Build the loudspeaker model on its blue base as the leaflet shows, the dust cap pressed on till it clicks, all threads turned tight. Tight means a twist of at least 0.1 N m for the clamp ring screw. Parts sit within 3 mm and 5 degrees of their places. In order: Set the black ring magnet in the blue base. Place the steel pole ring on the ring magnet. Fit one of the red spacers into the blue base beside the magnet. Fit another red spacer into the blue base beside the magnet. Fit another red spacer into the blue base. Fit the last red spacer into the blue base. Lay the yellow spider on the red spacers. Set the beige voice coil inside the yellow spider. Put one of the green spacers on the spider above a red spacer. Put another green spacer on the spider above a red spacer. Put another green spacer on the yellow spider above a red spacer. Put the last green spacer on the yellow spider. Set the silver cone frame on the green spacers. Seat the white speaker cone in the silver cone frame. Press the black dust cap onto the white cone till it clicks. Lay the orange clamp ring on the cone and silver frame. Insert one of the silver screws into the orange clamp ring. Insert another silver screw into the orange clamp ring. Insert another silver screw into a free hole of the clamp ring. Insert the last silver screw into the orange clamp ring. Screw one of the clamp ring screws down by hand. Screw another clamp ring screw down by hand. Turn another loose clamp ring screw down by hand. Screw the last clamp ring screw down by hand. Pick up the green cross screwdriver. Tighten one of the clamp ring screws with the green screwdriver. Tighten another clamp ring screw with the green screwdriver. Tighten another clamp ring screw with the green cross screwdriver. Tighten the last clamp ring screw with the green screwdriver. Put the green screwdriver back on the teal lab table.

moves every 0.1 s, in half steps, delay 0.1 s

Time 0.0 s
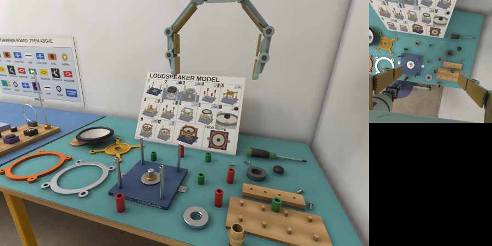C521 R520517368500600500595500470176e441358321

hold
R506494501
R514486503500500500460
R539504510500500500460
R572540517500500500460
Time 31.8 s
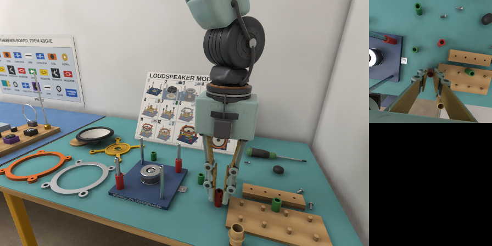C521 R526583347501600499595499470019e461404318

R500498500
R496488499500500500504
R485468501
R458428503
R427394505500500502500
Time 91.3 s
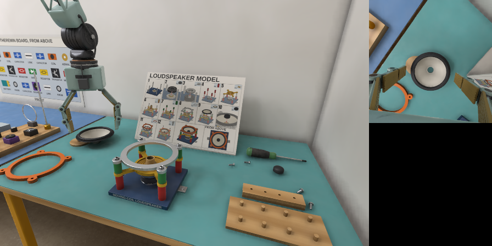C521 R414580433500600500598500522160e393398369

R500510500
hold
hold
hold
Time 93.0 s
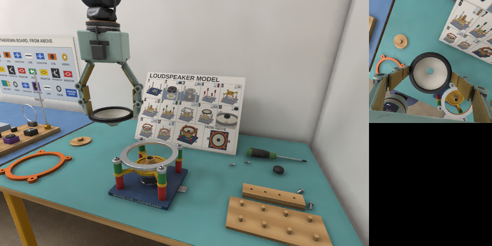C521 R448551401498600503600502496143e402381333

R596502402495524497500
R596500402495522495500
R594502405495520495500
R583514417495518495500
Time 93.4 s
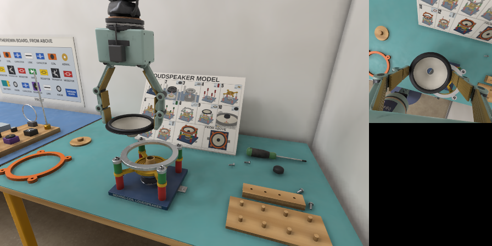C521 R468551380498600503598503479143e412380323

R564524438495514497500
R538526463495510497500
R518520483
R505512495
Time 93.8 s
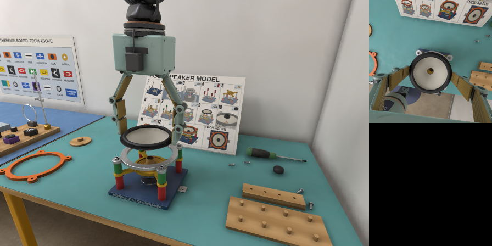C521 R480556369498600502595502470143e421382319

hold
R500500500498500498500
hold
hold
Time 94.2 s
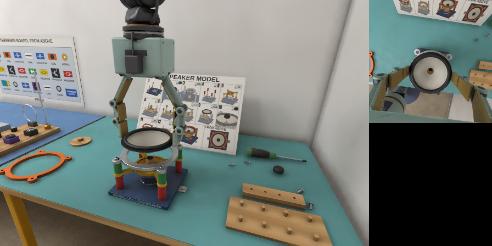C521 R480556368500600500595500470143e421382320

R502512502
R502524502
R502538502
R500542500
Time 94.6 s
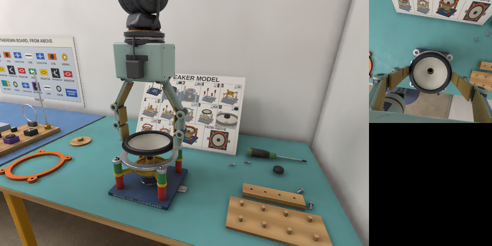C521 R481560369500600500595500470143e422383321

R500534500
R498518498
hold
R500502500
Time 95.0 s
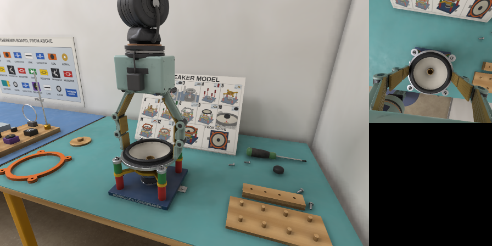C521 R481565369500600500595500470143e426386325

hold
hold
R500502500500500500512
hold
hold
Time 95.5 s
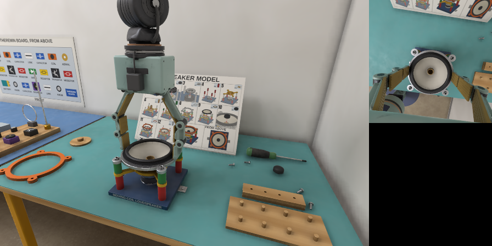C521 R481565369500600500595500470143e426386325

hold
hold
hold
R504494501
R508480502
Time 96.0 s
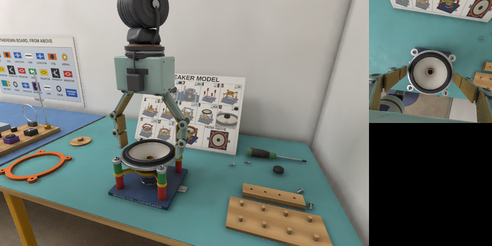C521 R481566369500600500595500470155e426386325

R526466503500502500460
R552456507500504500460
R581462511500506502460
R605480514500508502500
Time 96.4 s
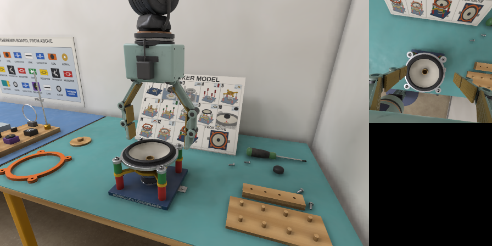C521 R488558370500600500595500468151e426385322

R621498518500510498460
R625504516500510498460
R625502516498510498460
R627504517499510496460
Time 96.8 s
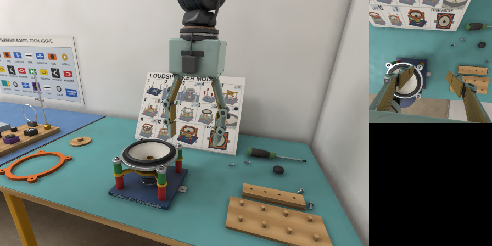C521 R513556374498600500592502462111e439392324

R627506519501508494460
R627508517501508494460
R627526517501510494471
R625554516501510494500
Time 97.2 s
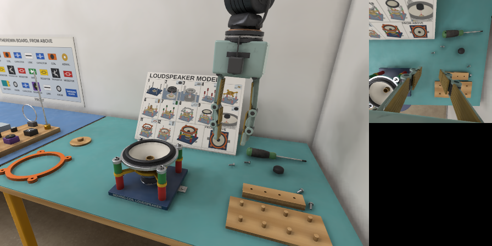C521 R543558378498600500589502455048e460409329

R625578516501510494500
R623584518501510494500
R613574516501508494500
R599554513501506494500
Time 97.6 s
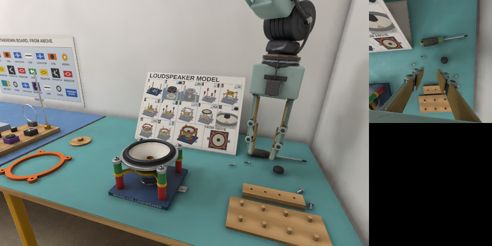C521 R566572382497600499586502449048e476426334

R576532510502506492500
R545514508
R522504505
R508502502
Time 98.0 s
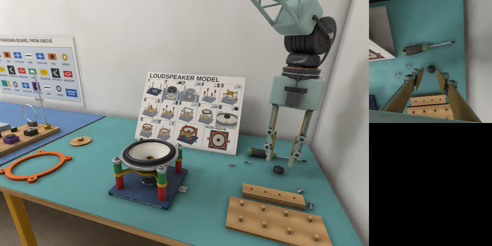C521 R580578384498600499585501447048e486441336

hold
hold
hold
R500508500
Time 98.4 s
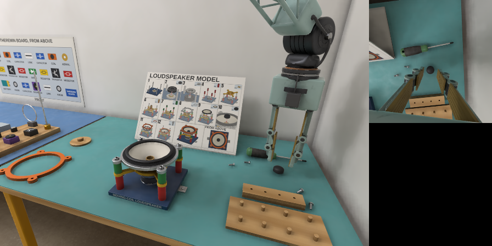C521 R580578384500600500585500447048e486440336

R500518500
R500530500
R500534500
R500528500
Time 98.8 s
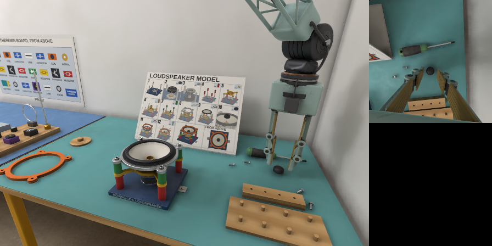C521 R580582384500600500585500447048e487441336

R500516500500500500475
R500506500
hold
hold
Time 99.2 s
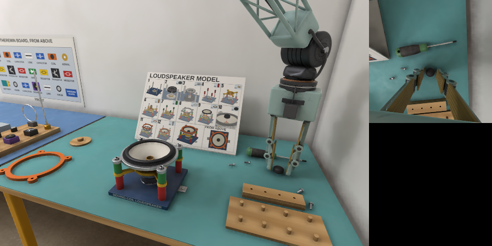C521 R580585384500600500585500447036e488444337

hold
hold
R498498500
R496488499
R488470499
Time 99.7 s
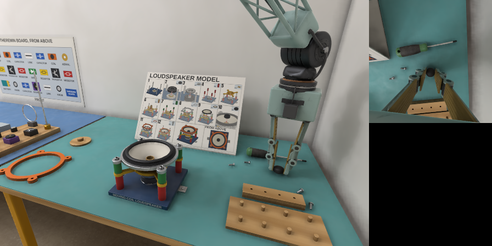C521 R580585383500600500585500447031e487443337

R462434496500498500500
R434402492500496500500
R411382487500494500500
R401390487499492504500
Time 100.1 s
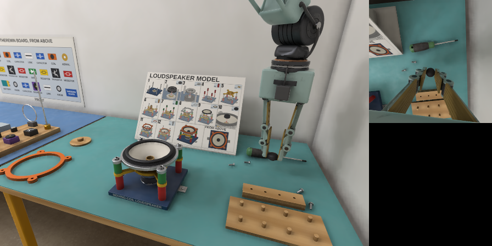C521 R570569382503600501586498448031e480430334

R387406484497490505500
R377426482496490507500
R371454483496490507500
R371480483496490507500
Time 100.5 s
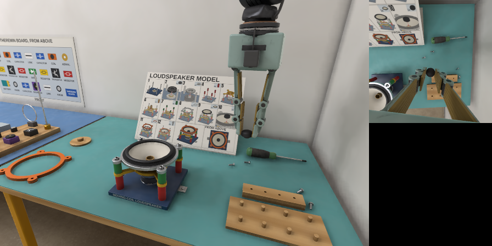C521 R545551378503600501589498454031e458406328

R371496483498490508500
R369500482499490506500
R369500480499490506500
R369502480497490505500
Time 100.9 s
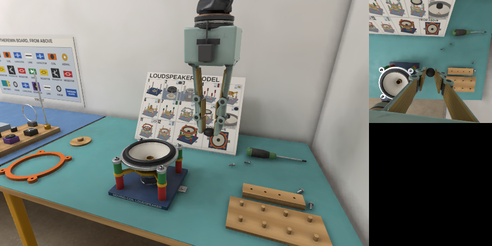C521 R518550374503600501592498461031e441393323

R371512483497490505500
R373528483499490506500
R389544485499492506500
R415552488499494506500
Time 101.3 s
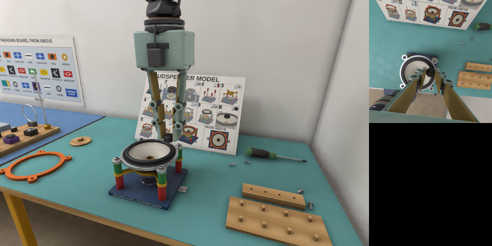C521 R488555370503600501595497468031e423383320

R446546493
R474530497499498506500
R492514498
hold
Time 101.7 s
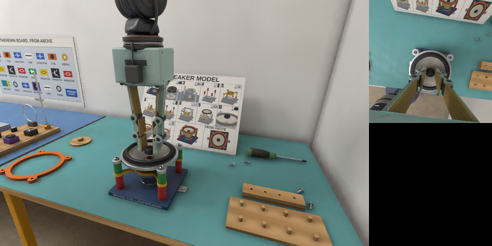C521 R481562369501600500595499470031e423384322

hold
hold
hold
R500506500
R500514500
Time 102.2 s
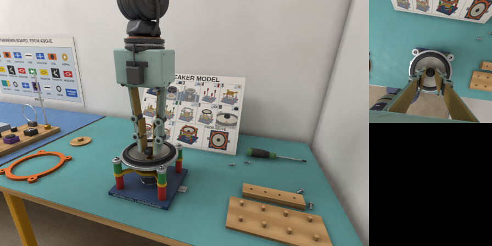C521 R481562369500600500595500470031e424384323

R500522500
R500524500
R500518500
R500512500
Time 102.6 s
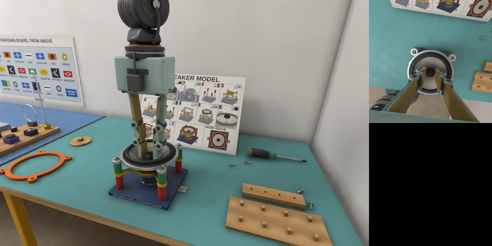C521 R481566369500600500595500470031e427386325

hold
hold
R500506500
R500500500
R500496500
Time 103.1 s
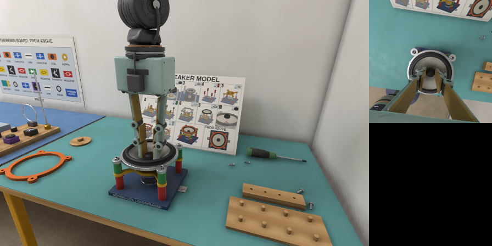C521 R481566369500600500595500470031e427386325

R500492500
R500492500
hold
hold
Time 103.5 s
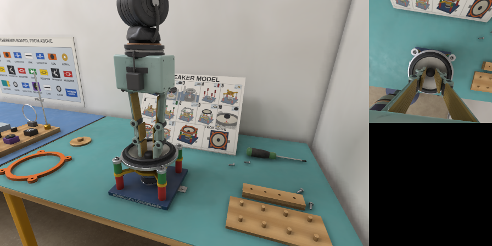C521 R480565369500600500595500470031e426385324

hold
R500504500
R500508500500500500512
hold
R500502500
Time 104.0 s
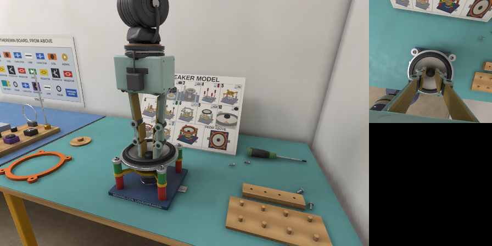C521 R481566369500600500595500470031e426386325

hold
R500500500
R496486501
R487468503500500500540
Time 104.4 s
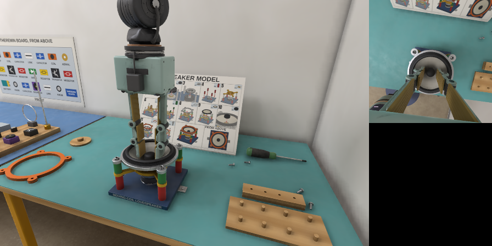C521 R480565369500600500595500470043e425385324

R459452510500500500540
R427448517500500500540
R393466522500500502540
R374490526499500504540
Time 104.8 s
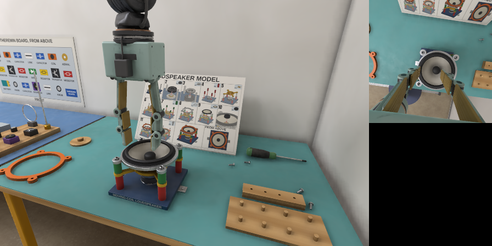C521 R472557371501600500595500470080e416380321

R365502529497500503540
R361502528499500504540
R361514530499500506540
R365534529498500508539
